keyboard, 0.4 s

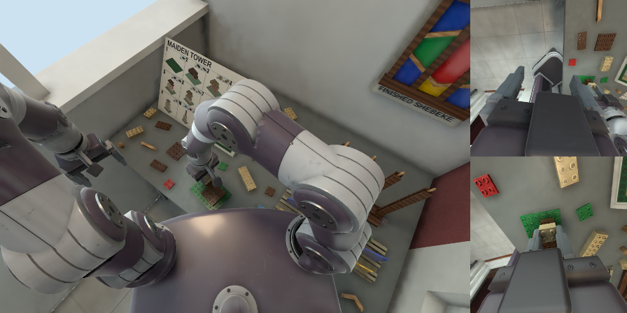R -101 719 303, -1 100 0, 70 1 71, 30. L -361 560 254, 1 100 0, 78 -1 62, 94. Base. Camera 781, 0 88 47, 100 0 0

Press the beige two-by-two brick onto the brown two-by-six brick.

R> d1 f9 s2 x30
